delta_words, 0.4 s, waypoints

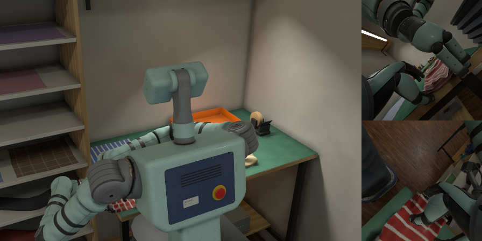R -216 997 1276, 50 82 28, -72 57 -40, 45, tips 13 11 104, 17 68 106, 4 68 105. L -254 995 1346, 54 79 30, -69 62 -38, 45, tips 13 -11 104, 18 -68 105, 4 -68 105. Base. Camera 1013, 1 44 90, 100 -2 0

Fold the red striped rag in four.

R up 2 tipaway 0 close 2t500502500i500498500m500498500 L up 2 close 3t500497500i500502500m500502500 B500500500
